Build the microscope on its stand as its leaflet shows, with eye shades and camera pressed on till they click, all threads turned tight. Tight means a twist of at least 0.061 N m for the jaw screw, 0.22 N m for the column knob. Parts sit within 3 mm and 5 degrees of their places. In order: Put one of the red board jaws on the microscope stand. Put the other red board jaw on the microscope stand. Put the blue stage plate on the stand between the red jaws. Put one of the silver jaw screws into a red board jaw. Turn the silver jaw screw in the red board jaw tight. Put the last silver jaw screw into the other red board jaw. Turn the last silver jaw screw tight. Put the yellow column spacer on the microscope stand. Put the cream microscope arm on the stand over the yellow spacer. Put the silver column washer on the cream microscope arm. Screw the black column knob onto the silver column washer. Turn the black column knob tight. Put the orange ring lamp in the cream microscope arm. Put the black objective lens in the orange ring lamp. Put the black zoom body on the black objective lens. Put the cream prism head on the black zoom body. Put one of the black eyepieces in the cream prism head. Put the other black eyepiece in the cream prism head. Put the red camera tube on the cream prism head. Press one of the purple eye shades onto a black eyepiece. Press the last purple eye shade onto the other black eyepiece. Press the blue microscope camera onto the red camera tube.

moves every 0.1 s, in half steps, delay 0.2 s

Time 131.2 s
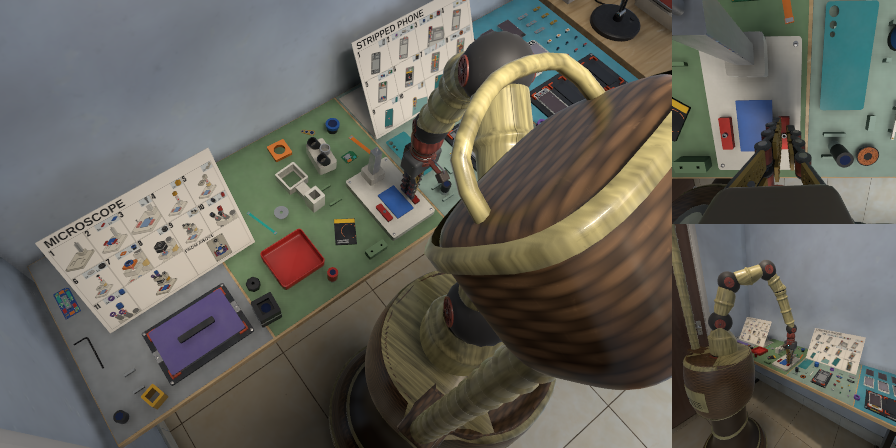C562 R561811441499600500585501553007e566648394

R507498493499624499500
R506498492499624499500
R506498492500626500500
R504498490500626500500
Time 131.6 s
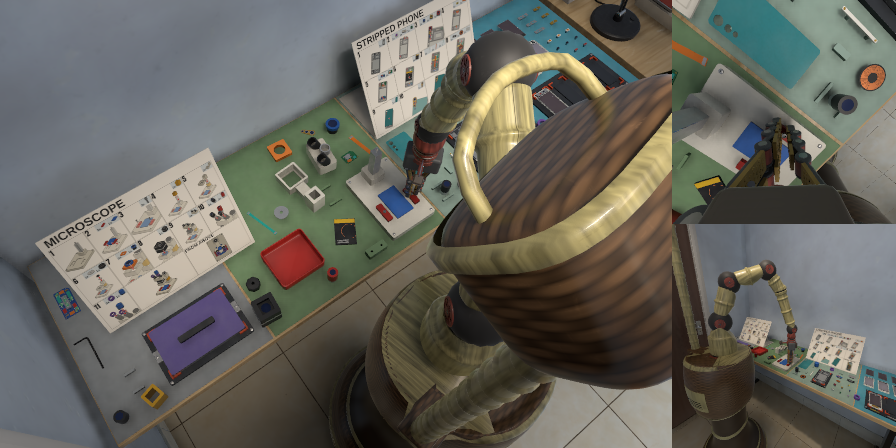C562 R563811441500600500595501468007e567648394

R503498489499624499500
R500498489497624500500
R500498489499626501500
R497498489500626500500
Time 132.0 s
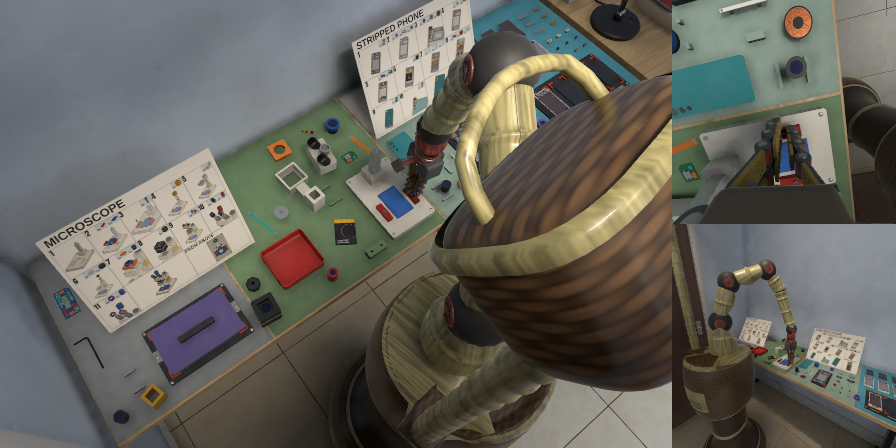C562 R564811440500600500525500403007e567647393

R496498490499624499500
R495498491499624501500
R493498493499624501500
R494498494500598500500
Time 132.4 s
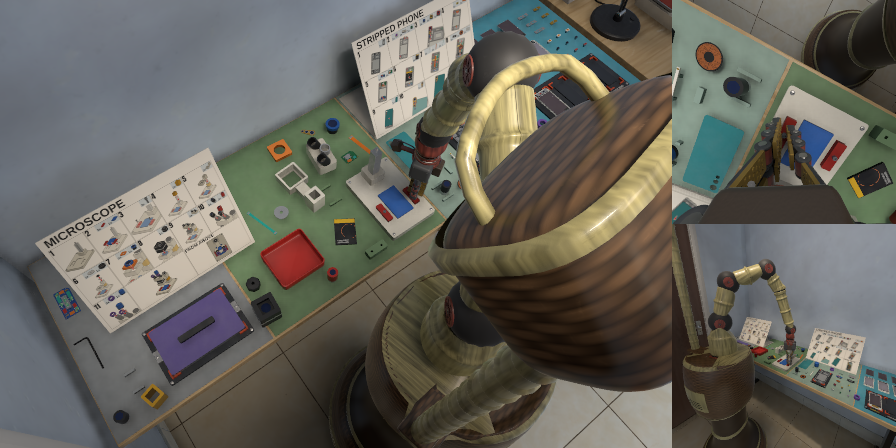C562 R564811438500600500440500420007e567647393

R497498497500552500500
hold
hold
hold
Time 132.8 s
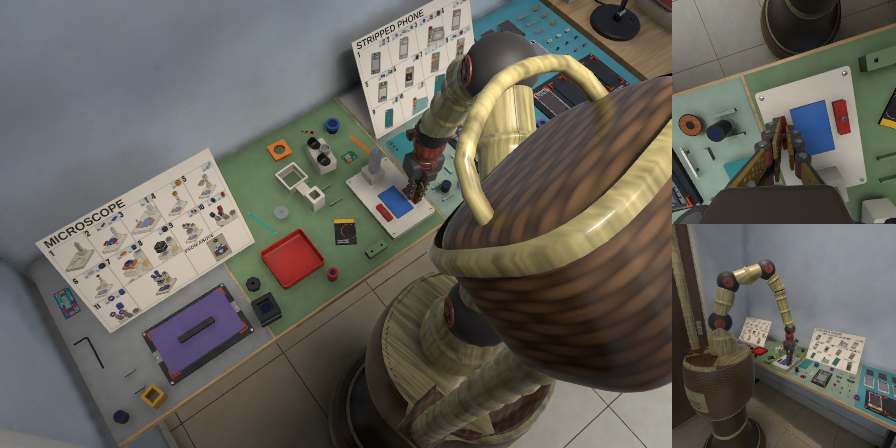C562 R563811438500600500407500463007e566647393

R500498497500500500510
R500498497500500500508
hold
hold
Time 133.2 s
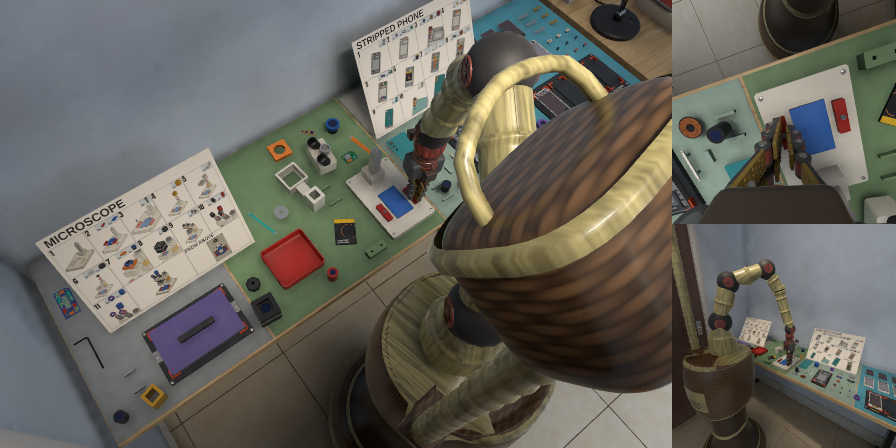C562 R563811438500600500407500464007e566647393

hold
hold
R501498499500472500500
R503494500500426500500
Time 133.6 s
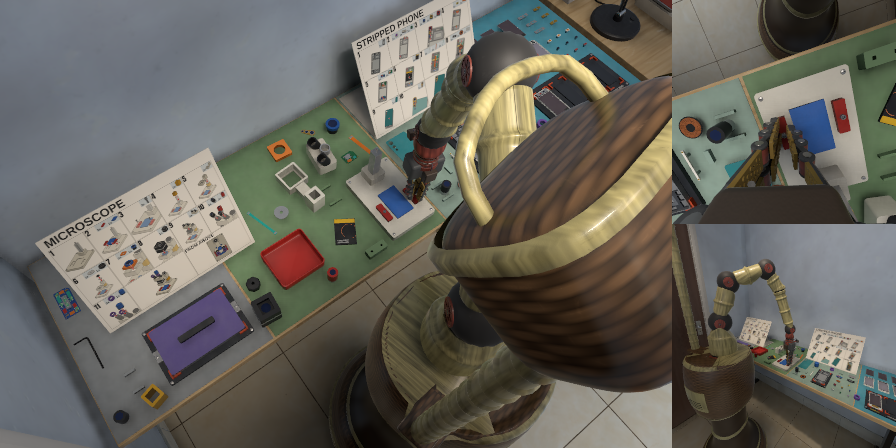C562 R563811438500600500407500464014e566647393

R503494503500390500500
R504494504501378501500
R504496504501376501500
R503496506500374500500
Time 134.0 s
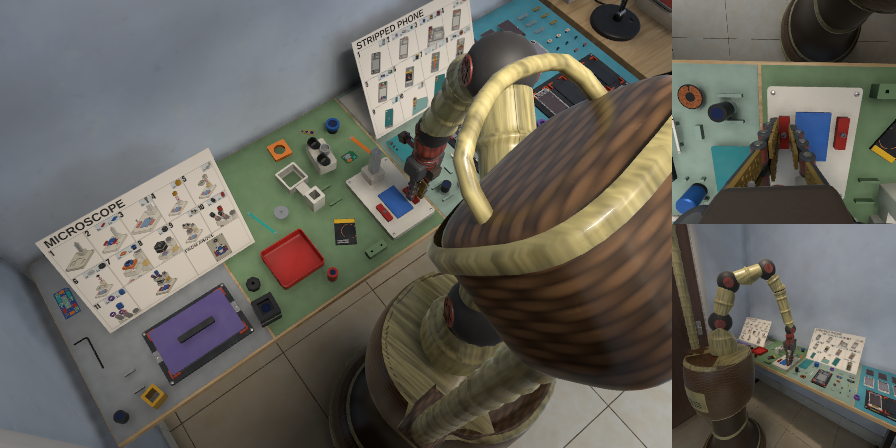C562 R563811438500600500431500428015e567647393

R500496503500374500500
R498496504500374500500
R497498503501376501500
R497498503501376501500
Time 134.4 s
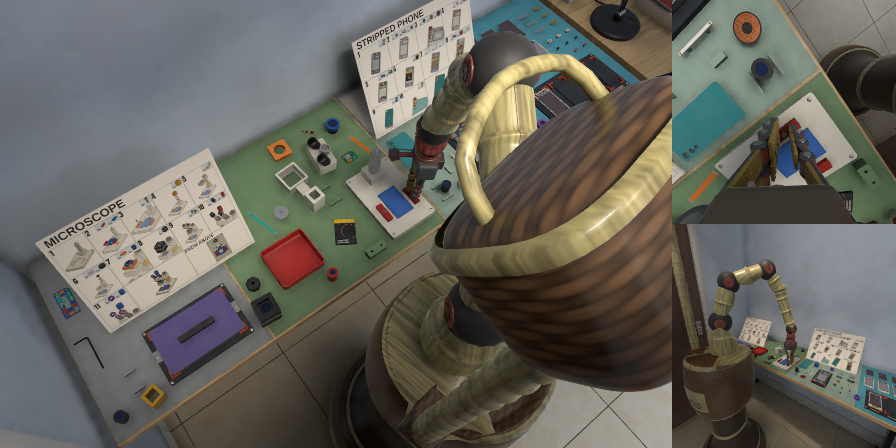C562 R564811440500600500523500403015e567647393

R496498501501376501500
R494496503501374499500
R493496498501374499500
R493496498501376501500
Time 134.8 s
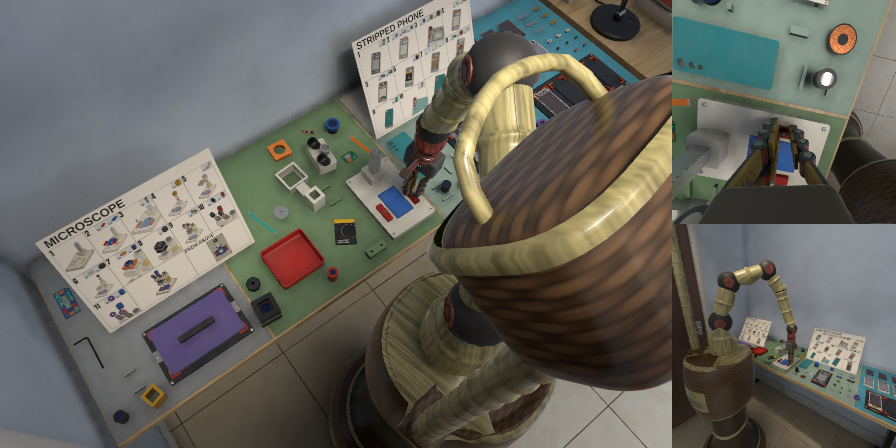C562 R563811441499600500590501456015e567648394

R494496497501376501500
R496496496500376500500
R496496493500374500500
R495498491500374500500
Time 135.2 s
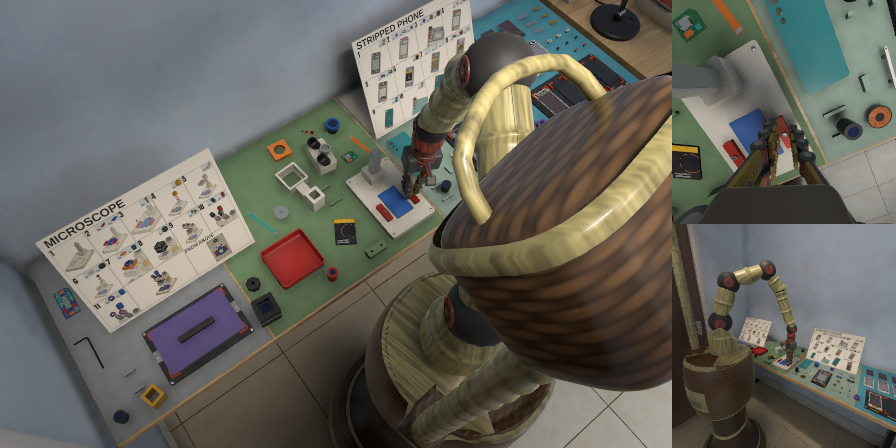C562 R562811441499600500591500542015e566648393

R496498490501376501500
R497496491501376501500
R500496492503376500500
R500496492503374500500
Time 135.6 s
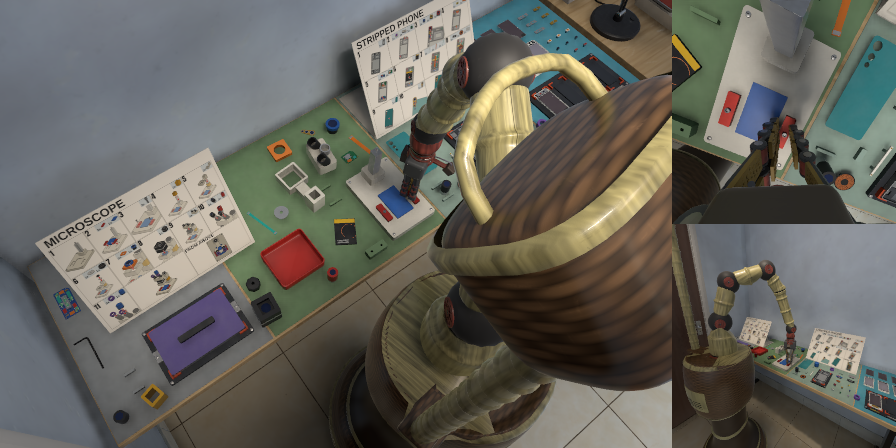C562 R561811440499600500525500597015e565648393

R503496492500374500500
R504496493500374500500
R504498493500376500500
R506498494501376501500
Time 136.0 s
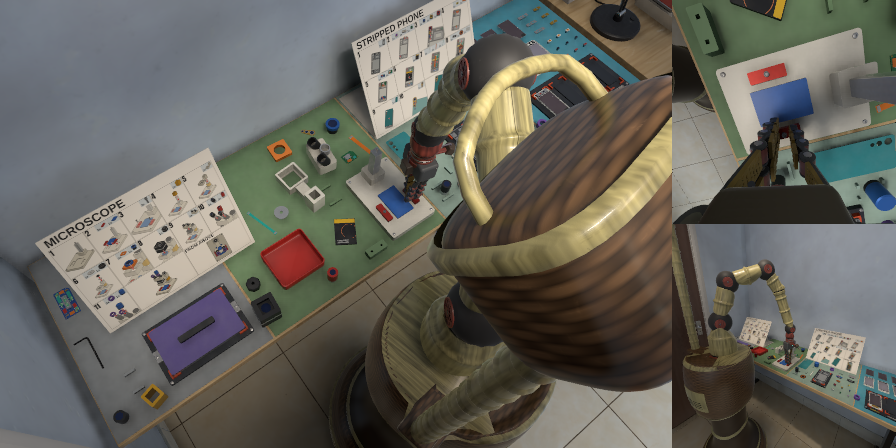C562 R561811438500600500440500580015e566647392

R506498494501402501500
R504498496500448500500
hold
hold
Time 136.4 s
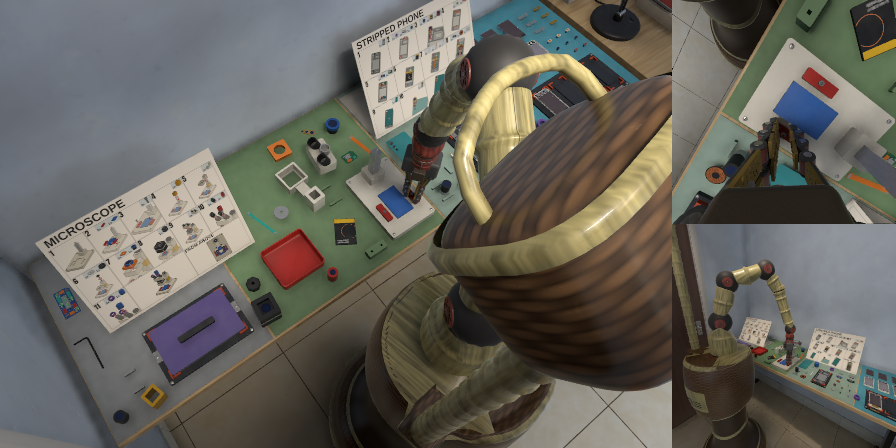C562 R562811438499600500402499517015e566648392

R500498497503500500485
hold
R500496497500500500500
R500496497
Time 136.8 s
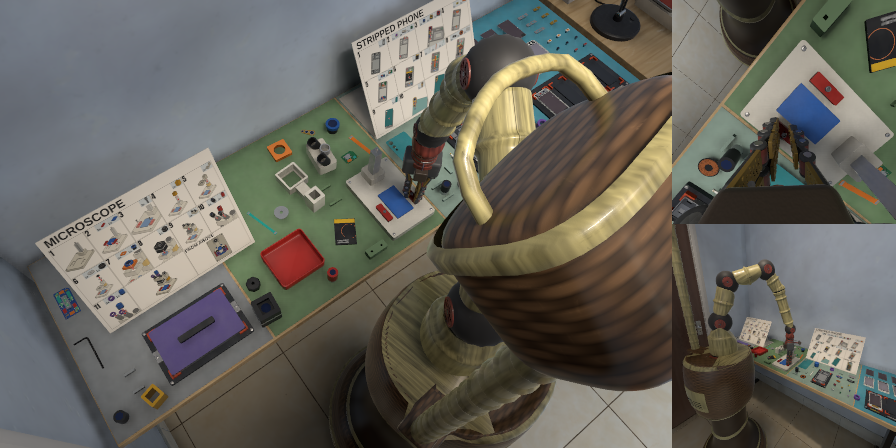C562 R562812438500600500401500515015e566647392

hold
hold
hold
hold
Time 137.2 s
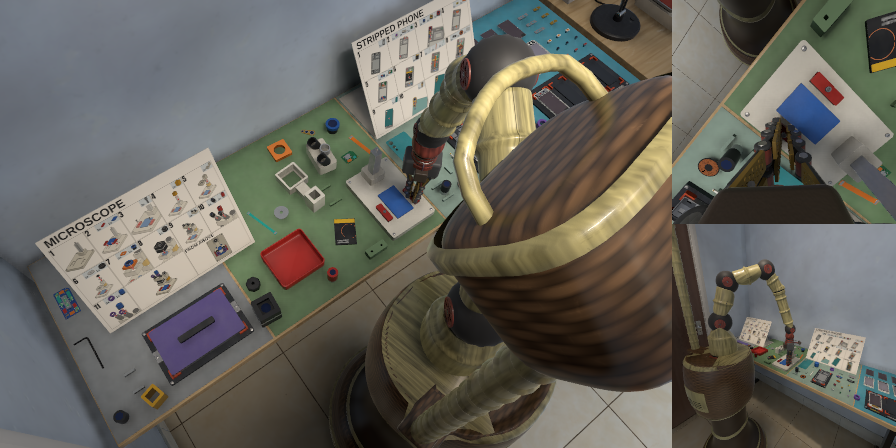C562 R562811438500600500401500515007e566648392

R500498497500508500500
R497498497500550500500
R496498498500594500500
R494498500500620500500
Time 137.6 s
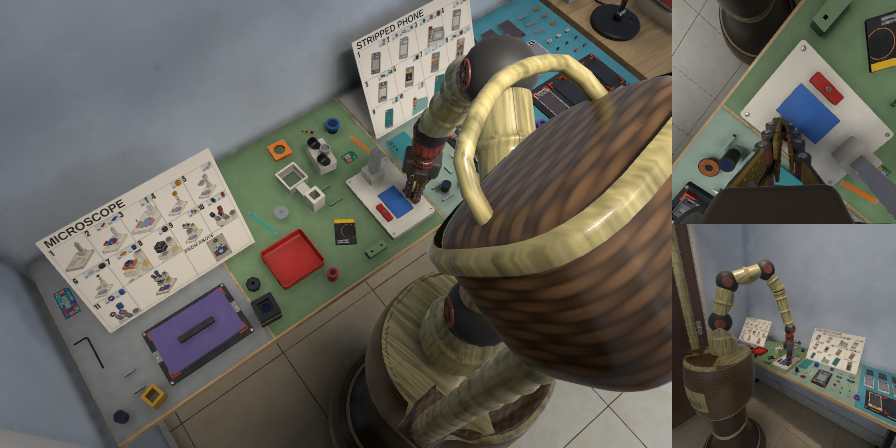C562 R562811438500600500402500520006e566648392

R496498501500624500500
R497498503500624500500
R499498501500624500500
R500498503499626501500
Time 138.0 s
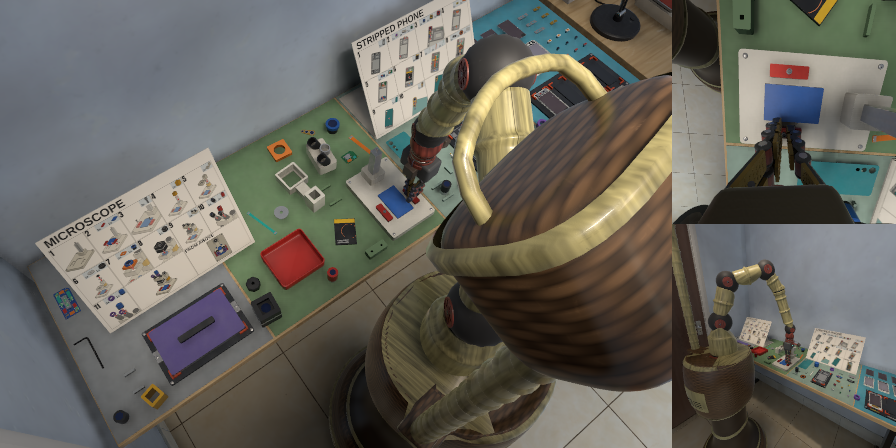C562 R561811439500600500449500586006e565648392

R501498501499626501500
R503498503499626499500
R504498502499624499500
R506498500500624500500
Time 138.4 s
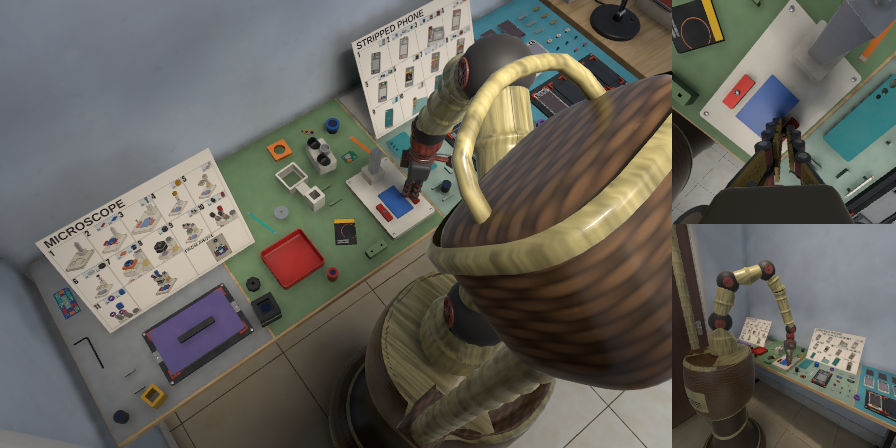C562 R561811440499600500534500594006e565648393

R506498500500626500500
R506498497500626500500
R507498496499626499500
R506498494499624499500
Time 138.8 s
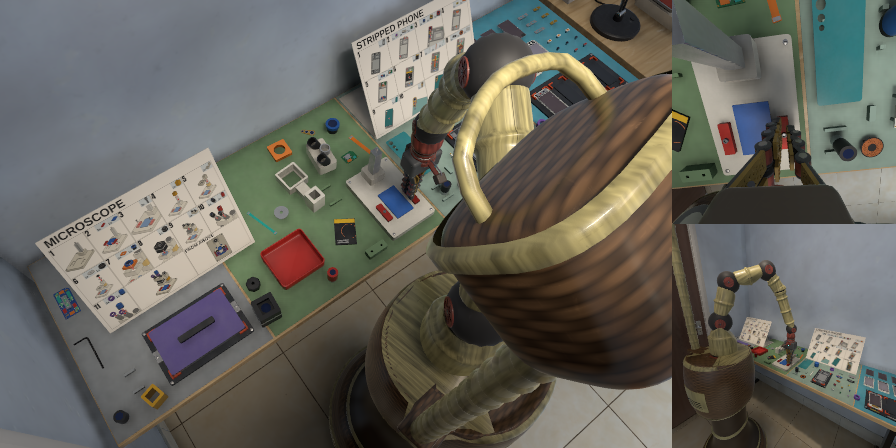C562 R562812441500600500594500533006e566648393

R507498493500624500500
R506498492500624500500
R504498490499626501500
R503498492497626500500
